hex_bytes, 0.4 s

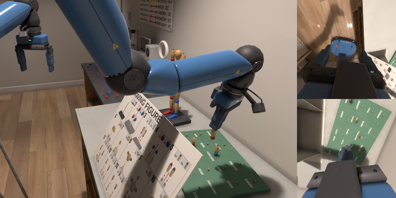R 220 359 621, -17 97 18, 72 0 70, 5. L -413 264 846, 0 100 0, 100 0 -1, 94. Base. Camera 1325, 1 41 91, 100 -3 0

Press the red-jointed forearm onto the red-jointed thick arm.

BB59F65F87607F7A7EFFF800800800800800800000800800800
